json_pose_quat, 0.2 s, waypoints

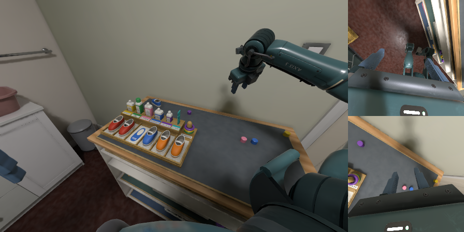R 437 -519 255, 33 -40 -85, -17 -92 36, 43. L 330 237 252, 0 0 -100, 0 -100 0, 110. Base. Camera 109 -37 462, 73 -35 -59, -43 -90 0
{"right": {"position": [0.437, -0.519, 0.255], "rotation": [0.198, 0.961, -0.052, 0.184], "gripper": 0.043}, "left": {"position": [0.330, 0.237, 0.252], "rotation": [0.001, 1.000, 0.000, 0.000], "gripper": 0.110}, "base": [0.000, 0.000, 0.000]}

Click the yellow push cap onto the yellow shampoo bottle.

{"right": {"position": [0.369, -0.616, 0.239], "rotation": [0.138, 0.984, 0.049, 0.103]}, "left": {"position": [0.329, 0.237, 0.252], "rotation": [0.000, 1.000, 0.000, 0.000]}, "base": [0.000, -0.001, 0.001]}
